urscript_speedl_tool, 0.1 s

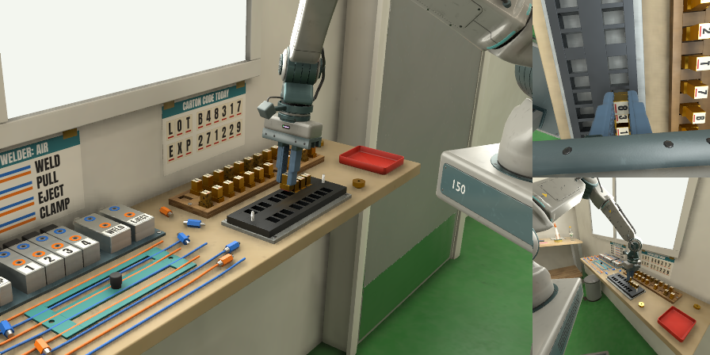R 57 513 1280, -8 99 -11, -80 0 60, 15. Base. Camera 1329, 1 37 93, 100 -3 0

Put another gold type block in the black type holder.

speedl(in_tool([-0.004, 0.001, 0.055, 0.00, 0.00, 0.00]), a=5)
rq_move(255)
set_base([0.000, 0.000, 0.00])
